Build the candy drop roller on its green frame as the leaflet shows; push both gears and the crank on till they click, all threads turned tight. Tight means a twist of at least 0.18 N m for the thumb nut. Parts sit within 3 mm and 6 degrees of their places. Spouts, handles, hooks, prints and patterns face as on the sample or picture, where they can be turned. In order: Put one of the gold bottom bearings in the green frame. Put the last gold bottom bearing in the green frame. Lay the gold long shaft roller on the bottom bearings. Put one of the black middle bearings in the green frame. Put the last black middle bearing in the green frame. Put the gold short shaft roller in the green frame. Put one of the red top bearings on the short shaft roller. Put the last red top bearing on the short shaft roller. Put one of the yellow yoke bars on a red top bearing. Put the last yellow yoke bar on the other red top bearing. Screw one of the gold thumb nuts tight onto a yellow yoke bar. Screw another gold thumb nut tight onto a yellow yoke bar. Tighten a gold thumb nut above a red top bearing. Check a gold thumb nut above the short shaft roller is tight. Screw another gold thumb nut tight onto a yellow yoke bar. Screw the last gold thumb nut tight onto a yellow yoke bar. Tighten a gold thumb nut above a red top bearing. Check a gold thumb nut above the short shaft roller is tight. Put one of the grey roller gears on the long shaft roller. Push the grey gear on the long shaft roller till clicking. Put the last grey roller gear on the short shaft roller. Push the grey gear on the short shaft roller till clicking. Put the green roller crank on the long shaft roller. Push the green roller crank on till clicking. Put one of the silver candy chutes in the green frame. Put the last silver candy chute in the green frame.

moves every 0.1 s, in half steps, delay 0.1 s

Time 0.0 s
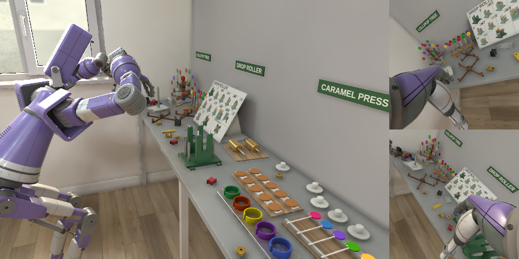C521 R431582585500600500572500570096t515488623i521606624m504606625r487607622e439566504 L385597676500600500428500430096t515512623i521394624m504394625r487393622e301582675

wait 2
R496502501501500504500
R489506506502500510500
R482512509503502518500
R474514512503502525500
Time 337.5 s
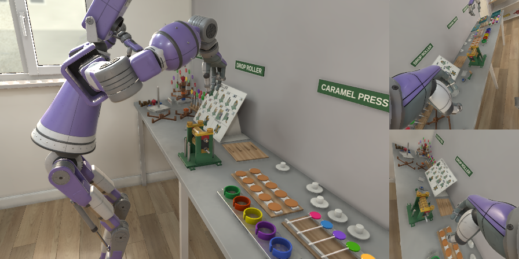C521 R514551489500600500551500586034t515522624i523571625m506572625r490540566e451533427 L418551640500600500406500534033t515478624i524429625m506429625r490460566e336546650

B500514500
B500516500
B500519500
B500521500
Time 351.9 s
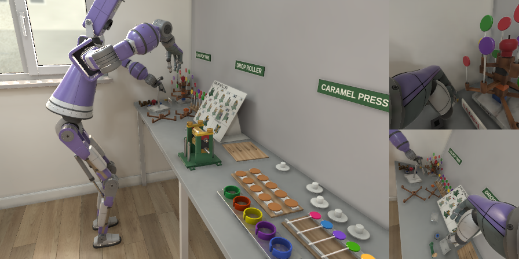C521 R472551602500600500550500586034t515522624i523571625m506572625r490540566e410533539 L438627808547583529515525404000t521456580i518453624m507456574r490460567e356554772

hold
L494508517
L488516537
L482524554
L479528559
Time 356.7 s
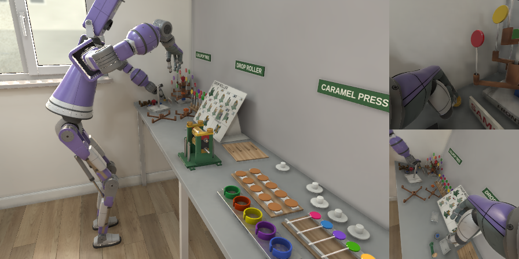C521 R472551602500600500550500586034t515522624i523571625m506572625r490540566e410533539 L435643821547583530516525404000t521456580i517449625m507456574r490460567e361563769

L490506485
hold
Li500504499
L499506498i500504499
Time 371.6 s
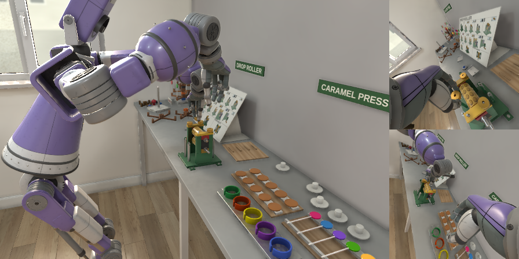C521 R512551449500600500550500587034t515522624i523571625m506572625r490540566e450533385 L503595538499600500527501404019t516469624i524435625m507435625r490457556e454533561

B499487500
Lt500485496m499508497 B499489500
B499491500
B499493501
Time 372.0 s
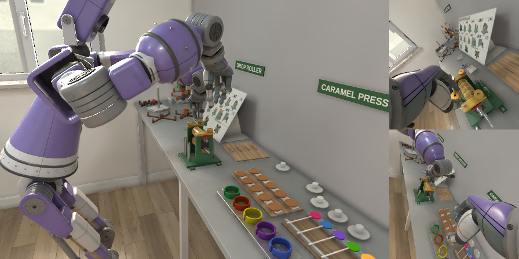C521 R514551443500600500550500587034t515522624i523571625m506572625r490540566e452533380 L504595533500600500527501404019t516469624i524435625m506435625r490457556e456533556

hold
B500498500
hold
hold
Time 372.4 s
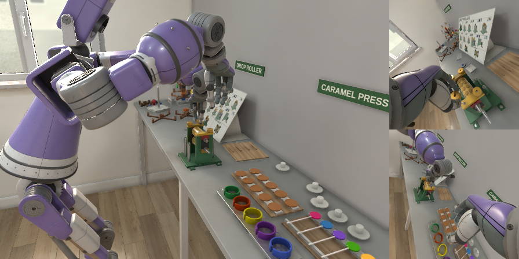C521 R514551442500600500550500587034t515522624i523571625m506572625r490540566e452533378 L504595531500600500527501404019t516469624i524435625m506435625r490457556e456533554

hold
hold
hold
L497508499
L493516498499502498500e500498504
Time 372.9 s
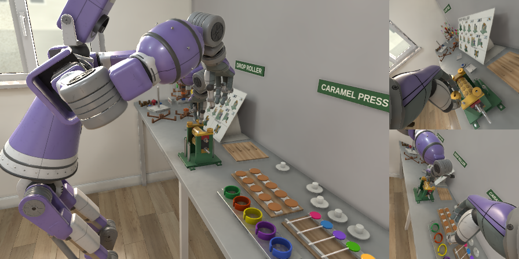C521 R514551442500600500550500587034t515522624i523571625m506572625r490540566e452533378 L505595531500600500527500404019t516469624i524435625m506435625r490457556e456533554

L493524498
L497526499
L500520500
hold
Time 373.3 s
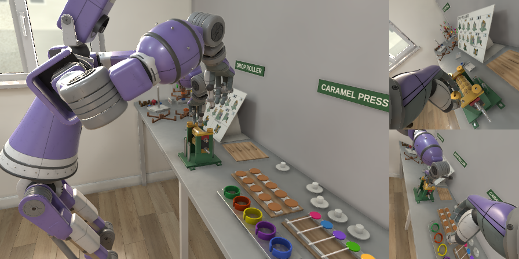C521 R514551442500600500550500587034t515522624i523571625m506572625r490540566e452533378 L504599531500600500526500403019t516469624i524435625m506435625r490457556e456535554

hold
hold
L499504498e500512500
L501508497e500520500
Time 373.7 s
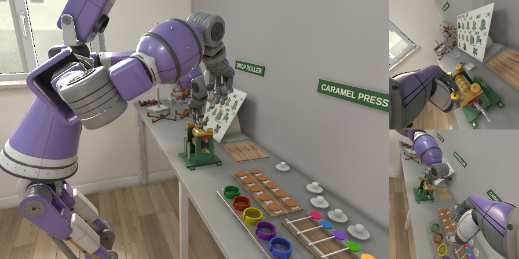C521 R514551442500600500550500587034t515522624i523571625m506572625r490540566e452533378 L504600531500600500526500403019t516469624i524435625m506435625r490457556e456535554

L501510497e502522499
L501512497e502520499
L501510497500498500500e501516497
L501510497
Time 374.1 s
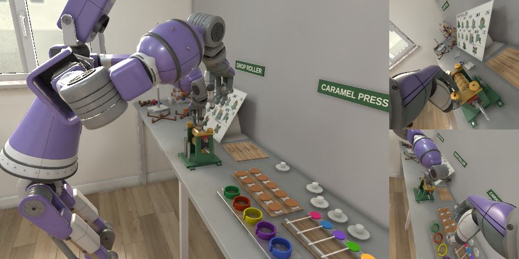C521 R514551442500600500550500587034t515522624i523571625m506572625r490540566e452533378 L504602531500600500526500403019t516469624i524435625m506435625r490457556e456539554

L500512500
L500512500
L500510500e499516503
L500508500e499520503
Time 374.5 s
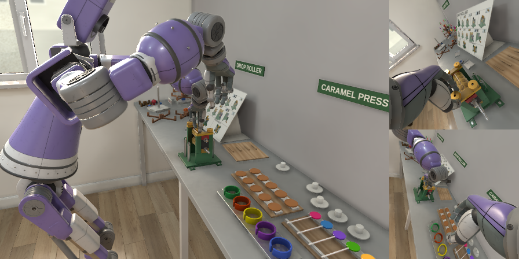C521 R514551442500600500550500587034t515522624i523571625m506572625r490540566e452533378 L504604531500600500527500404019t516469624i524435625m506435625r490457556e456541554

L500508500e499518503
L499506498t500485495i498509497
hold
L500500500
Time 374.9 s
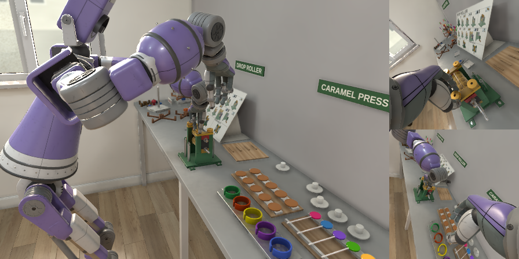C521 R514551442500600500550500587034t515522624i523571625m506572625r490540566e452533378 L504606531500600500527500404019t516469624i524435625m506435625r490457556e456544554

hold
hold
L499500498
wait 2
L499500496500534500500e496472517
L497500497500570500500
L497500499500598500500e482456560
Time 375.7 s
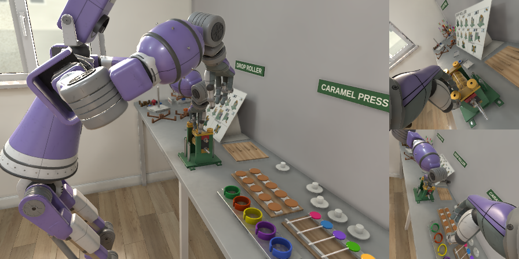C521 R514551442500600500550500587034t515522624i523571625m506572625r490540566e452533378 L504606531500600500520500402018t515468624i523435625m506435625r490457556e456543555

L497500499499612503500
L496500500499618503500
L496500500500618500500
L496500500499620498500t499486496
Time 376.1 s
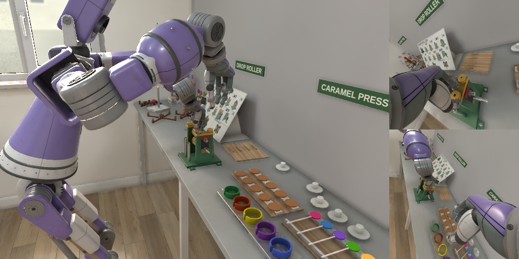C521 R514551442500600500550500587034t515522624i523571625m506572625r490540566e452534378 L503606531499600500448500414019t516468624i523435625m505435625r490457556e451535569

L496500501498620501500e439484587
L496500501498622501500
L496500501498616501500e442484562
L496502501498606501500
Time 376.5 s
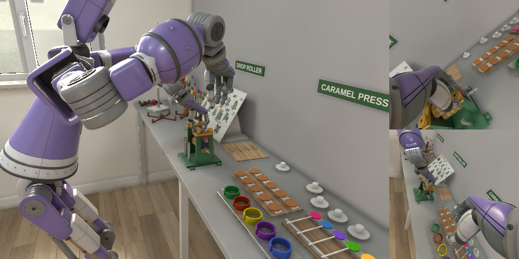C521 R514551442500600500550500587034t515522624i523571625m506572625r490540566e452533378 L503606531499600500402499482019t515468624i523435625m505435625r490457556e440532586

L496500501498594501500
L498500501498578501500
L501500502498568501500
L501500502500562500500e496530508
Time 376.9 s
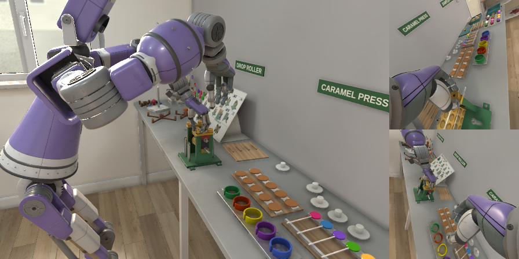C521 R514551442500600500550500587034t515522624i523571625m506572625r490540566e452533378 L503606531500600501412499548019t513468624i523435625m505434625r490457556e433529593

L501500502500566500500
L501500502498574501500
L501500502498586501500
L501500502500598500500
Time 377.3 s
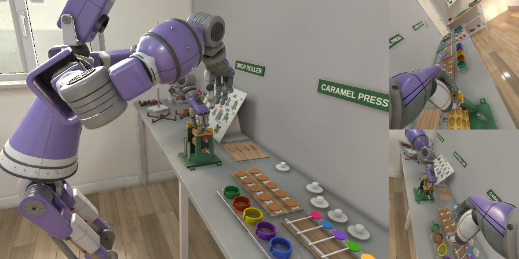C521 R514551442500600500550500587034t515522624i523571625m506572625r490540566e452533378 L503605532500600501443499582019t514469624i523435625m505435625r490457556e433537593

L503500501500610500500t502485495
L503500501500616500500
L502500499500620500500
L502500499500618500500
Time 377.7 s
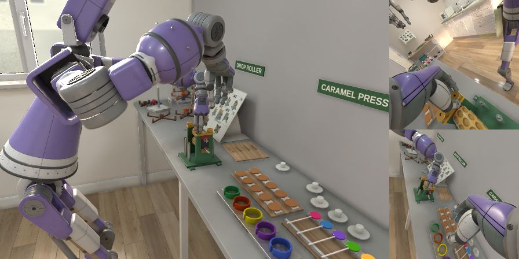C521 R514551442500600500550500587034t515522624i523571625m506572625r490540566e452533378 L504606532500600500513500599019t515469624i523435625m505435625r490457556e443548581

L502500499502606499500
L501498497502588499500
L501498497503550501500
L500498500504520500500
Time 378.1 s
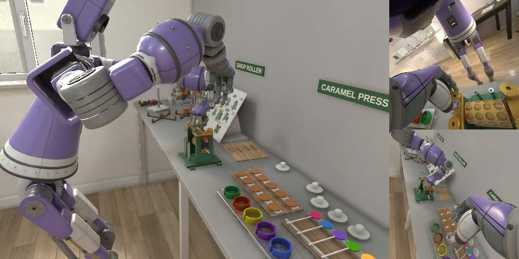C521 R514551442500600500550500587034t515522624i523571625m506572625r490540566e452533378 L504606532500600498576501564019t515470624i523436625m505436625r490457556e455549556

L500498500504504499500
Li499507498
Lt499488497i500505499m500504499
L499498498504496499500t500496499i500501499m500501499
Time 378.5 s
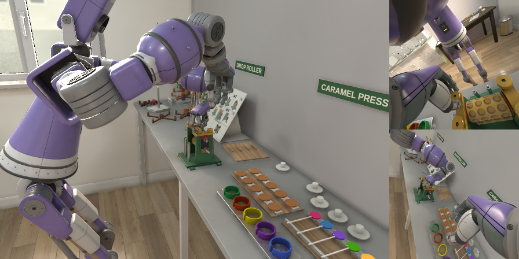C521 R514551442500600500550500587034t515522624i523571625m506572625r490540566e452533378 L504606531499600499582501557019t516470624i523436625m506437624r490457556e456549552

L497498497504494499500t500501500i500499500m500499500
L497498499502492499500t500501500m500498500e497492520
L500498500502486499500t500500499i500497500m500497500
L501494502502464499500t500500499i500497500m500497500
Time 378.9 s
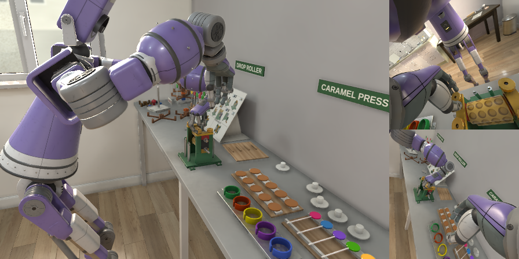C521 R514551442500600500550500587034t515522624i523571625m506572625r490540566e452533378 L504605531499600499579501561024t516474625i523435625m506435624r490457556e456548554

L501490502502438499500t500504499i500495500m500495500r500501502
L500486504502408499500t499504500m500496501r500501505e452492616
L499486503500388500500t499503500i500497501m501497501r500501505e433488630
L499488503499380498500r500501506e424484622
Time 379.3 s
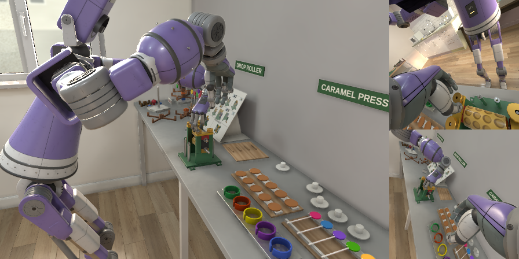C521 R514551442500600500550500587034t515522624i523571625m506572625r490540566e452533378 L504603531500600501542499591033t515478624i523430625m506430625r490458559e450547570

L498494501499378498500m500499500r500501505e422478606
L500498500499392498500t500499500m500499500r500501504
L500500500497400499500e452446550
L500500500497412499500
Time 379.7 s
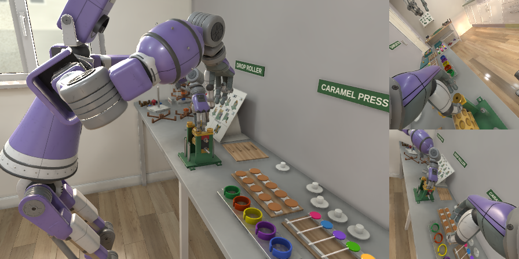C521 R514551442500600500550500587034t515522624i523571625m506572625r490540566e452533378 L504602531499600501463499593034t515478624i523429626m506429625r490459565e437543590

L500498500497424499500
L499500498499432498500
L497500499500436500500e500458494
L497500499500432500500
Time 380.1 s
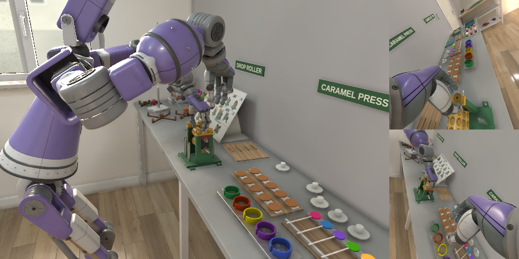C521 R514551442500600500550500587034t515522624i523571625m506572625r490540566e452533378 L503602531500600500422500562033t515477624i523429626m506429625r490459566e433530593

L500500500500428500500
L504498500500420500500
L502500499500402500500
L502498499499388498500
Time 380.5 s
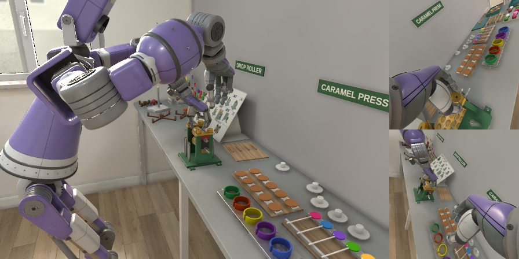C521 R514551442500600500550500587034t515522624i523571625m506572625r490540566e452533378 L503602531499600500401499514033t515477624i523429626m506429625r490459566e434528591

L501498497501378497500e559508431
L502500499502376499500
L502500499503378501500e562516408
L499504498501376502500
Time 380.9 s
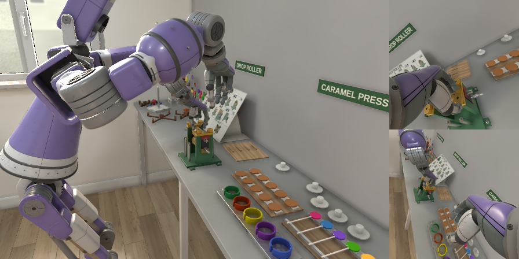C521 R514551442500600500550500587034t515522624i523571625m506572625r490540566e452533378 L504602531500600500423500436033t515477624i523429626m506429625r490459566e445530579

L499508498501378502500e545534410
L499516498501384502500e535540416
L499518498501394502500e526548428
L499516498500414500500e518546446
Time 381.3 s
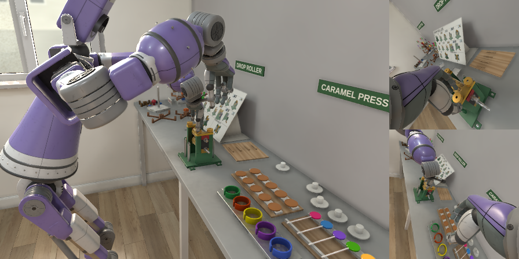C521 R514551442500600500550500587034t515522624i523571625m506572625r490540566e452533378 L504604531500600500496500400033t515477624i523429626m506429625r490459566e454537562

L498508501502452499500
L498500501502486499500
hold
hold
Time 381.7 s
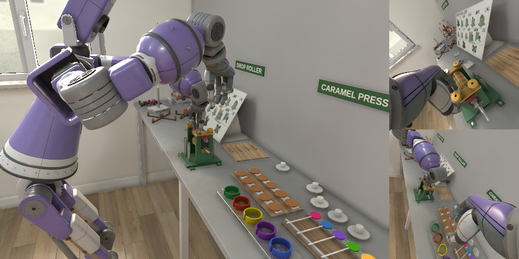C521 R514551442500600500550500587034t515522624i523571625m506572625r490540566e452533378 L503605531500600500526500403033t515477624i523429626m506429625r490459566e456543555

L503502501500502500500t500497500i500504500m500504500
L505502502500504500500t500491500i500505500m500505500e500490500
L503500501500508500500t500496500i500505500m500505500e500484500
L500500500500512500500t500497500i500506500m500505500e498482505
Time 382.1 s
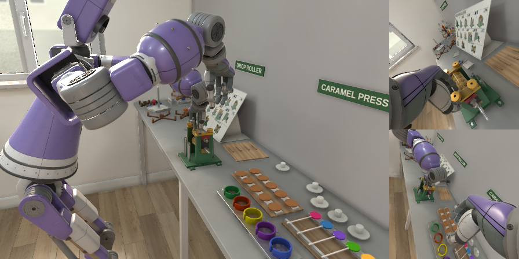C521 R514551442500600500550500587034t515522624i523571625m506572625r490540566e452533378 L504606531500600500524500403025t515473624i523433626m506433625r490459566e456542555

L500500500500534500500t500500499i500501500m500501500
L500502500498560501500t500493499i500503499m500503499r500500499
L500500500498588501500t501486496i499506497m500505497r500500497e481468556
L501500502500606500500t501483495i499508497m500507497
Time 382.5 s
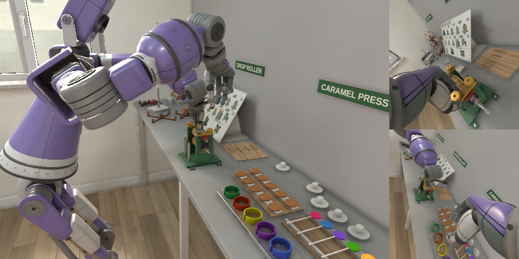C521 R514551442500600500550500587034t515522624i523571625m506572625r490540566e452533378 L504606531500600500494500400021t515471624i524435625m506435625r490459565e455539558

L501498502500618500500m500507497r500500497
L501498502500618500500t501483495i499508498m500508497r500500497
L501498502499618498500
L501498502497620499500r500499497e439486587
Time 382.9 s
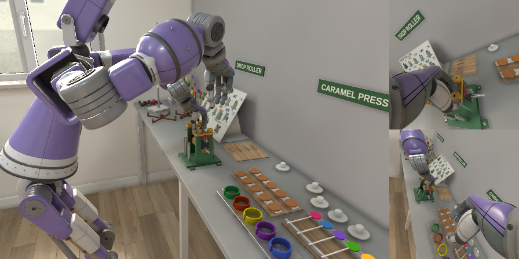C521 R514551442500600500550500587034t515522624i523571625m506572625r490540566e452533378 L504606531499600500423500436019t516470624i524436625m506436625r490459561e448533574

L501500502498620501500
L501500502498618501500e447484558
L501500502498604501500r500499497
L501500502498588501500
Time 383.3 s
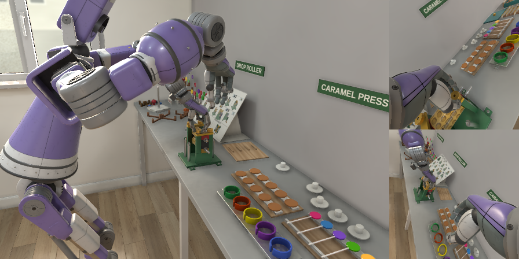C521 R514551442500600500550500587034t515522624i523571625m506572625r490540566e452533378 L503606531499600501401499514019t516470624i524436625m506436625r490458558e437530589

L501500502497576499500
L503500501497568499500
L503498501499564498500e497536510
L503498501500564500500
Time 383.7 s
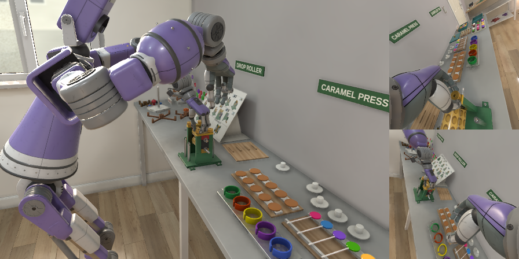C521 R514551442500600500550500587034t515522624i523571625m506572625r490540566e452533378 L504606531499600500422500562019t516470624i524436625m506436625r490458556e434528592

L503500501500572500500
L503500501500588500500
L502500499500602500500
L502500499500612500500
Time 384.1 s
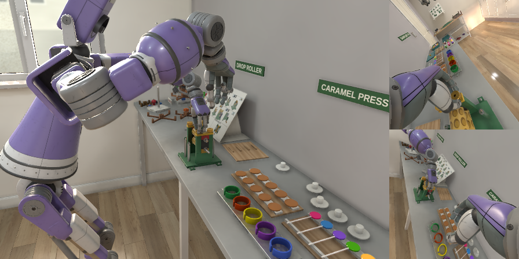C521 R514551442500600500550500587034t515522624i523571625m506572625r490540566e452533378 L504606532500600500465499594019t516470624i524436625m506436625r490458556e435541592

L502500499500618500500
L502500499500620500500
L500500500500616500500t499484495r500499500e573500370
L499500498501606502500
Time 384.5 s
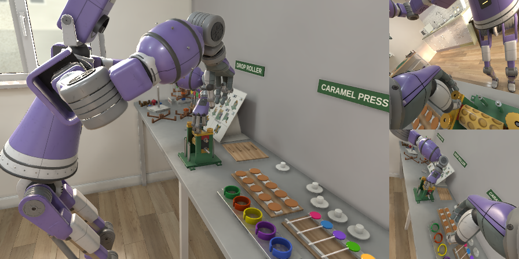C521 R514551442500600500550500587034t515522624i523571625m506572625r490540566e452533378 L504606531500600499545501589019t517470624i524436625m506436625r490458556e448549575

L499498498503584501500
L499498498503548501500
hold
hold
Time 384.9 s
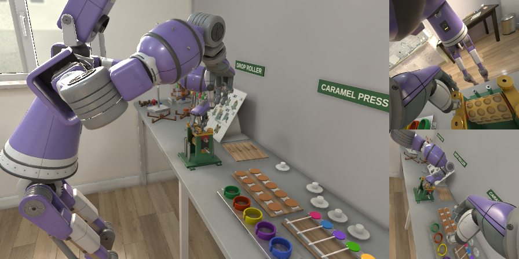C521 R514551442500600500550500587034t515522624i523571625m506572625r490540566e452533378 L504606531500600498581501558019t516470624i524436625m506436625r490457556e456548553

hold
L500500500503498501500t499489497i499505499m500505499
L500500500502494499500t500497500i500501500m500501500
L500500500502492499500t500501500i500499500m500499500
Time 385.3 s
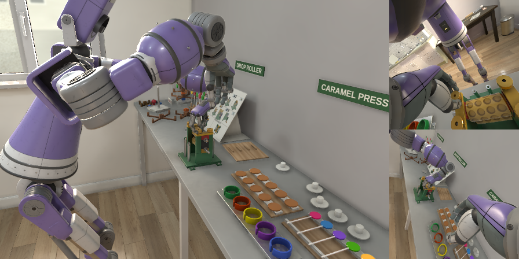C521 R514551442500600500550500587034t515522624i523571625m506572625r490540566e452533378 L504606531500600499581501559019t516470624i524435625m507435625r490457556e456548552

L500498500500488500500t500501500i500499500
L500496500500466500500t500502500i500498500m500498500
L500490500500440500500t500502500i500497500m500498500e471494588
L499486503500410500500t500505500i500495500m500495500r500501502e452490618
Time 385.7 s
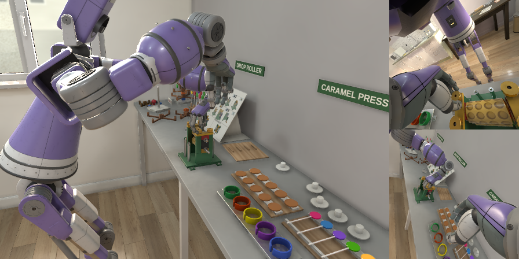C521 R514551441500600500550500587034t515522624i523571625m506572625r490540566e452533378 L504605531500600500569500572024t516473624i524433626m507434625r490457556e455548558

L499484503500390500500t499504500r500502506e433486630
L499488503500378500500t499503500r500503507e421484626
L498494501498376501500r500502506e420476607
L497498499497388499500r500501504
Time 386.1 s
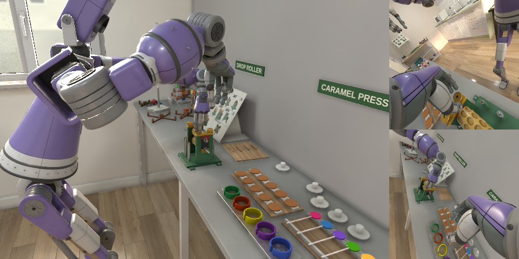C521 R514551442500600500550500587034t515522624i523571625m506572625r490540566e452533378 L504603532499600501501499600033t515477624i524429626m507429625r490459562e444545582

L499496498497402499500e451448552
L499500498499414498500
L500500500499424498500r500500501e484426508
L500498500497434499500
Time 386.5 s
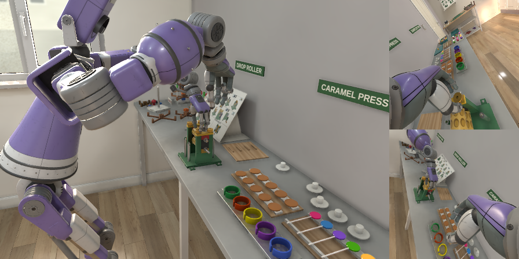C521 R514551442500600500550500587034t515522624i523571625m506572625r490540566e452534378 L504603531500600501438499578033t515477624i524429626m507429625r490460565e434536593

L498500501498436501500e498458494
L497502499499432503500e499506503
L499500498500428500500e502536506
L504496500501420497500
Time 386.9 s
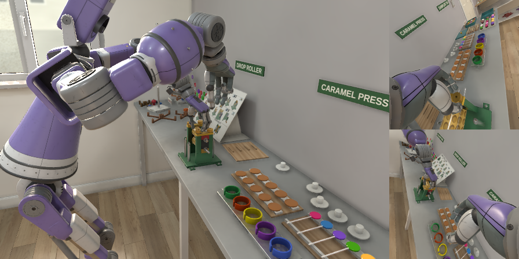C521 R514551442500600500550500587034t515522624i523571625m506572625r490540566e452533378 L503603531499600500409499542033t515477624i524429626m507429625r490460566e433528593

L503500501501406497500
L504496499499390498500
L501500497500382500500e561510430
L502500499500376500500
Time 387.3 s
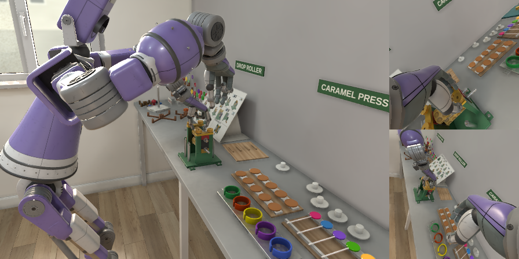C521 R514551442500600500550500587034t515522624i523571625m506572625r490540566e452533378 L504603531500600499403500475033t515477624i524429626m507429625r490460566e438534589

L502500499503376501500e563502406
L500504500503376501500
L502506499503378501500e548524405
L499516498501382502500e537530411
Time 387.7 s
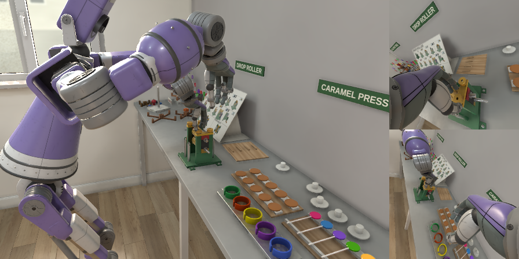C521 R514551442500600500550500587034t515522624i523571625m506572625r490540566e452533378 L504603531500600500456500410033t515477624i524429626m507429625r490460566e450536571

L499516498501392502500e528522421
L499512498500414500500e520526439
L499508498500452500500
L500502500
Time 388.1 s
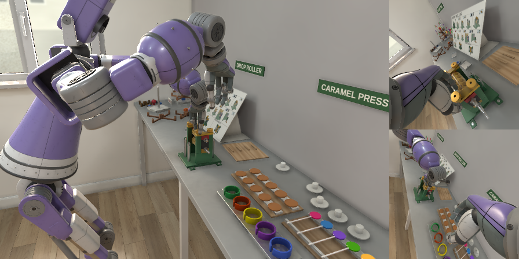C521 R514551442500600500550500587034t515522624i523571625m506572625r490540566e452533378 L504606531500600500524500403033t515477624i524429626m507429625r490460566e456542556

hold
hold
L500500500502504499500t500496500i500505500m500504500
L498500501502508499500t500495500i500506500m500505500e501486502
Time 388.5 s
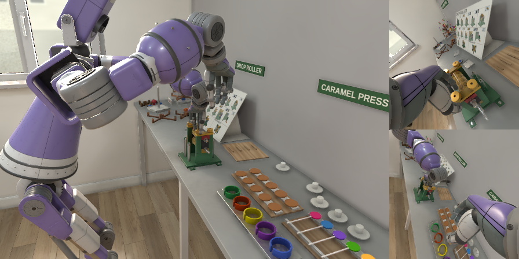C521 R514551442500600500550500587034t515522624i523571625m506572625r490540566e452533378 L504606531500600500526500403033t515477624i524429626m507429625r490460566e456543554

L498498501500508500500t500495500i500506500m500505500e501482502
L500498500500512500500t500496500i500506500m500505500e500482504
L500500500500534500500t500496500m500504500
L500500500500560500500t500494499i499503499m500502499
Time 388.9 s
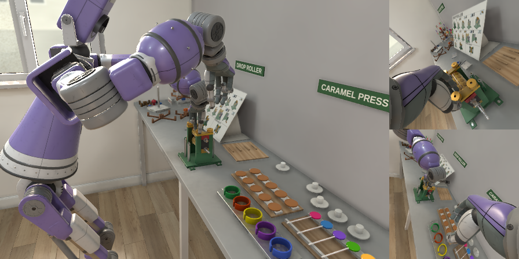C521 R514551442500600500550500587034t515522624i523571625m506572625r490540566e452533378 L504606531500600500518500402021t515472625i524436626m507435625r490460566e456540555

L500500500500588500500t500488496i498506497m500504497r500500497e480464555
L500502500501608502500t501482494i498509497m499507497e471470571
L501500502501620502500r500500497
L499500503500618500500t501483495m500508498r500500497
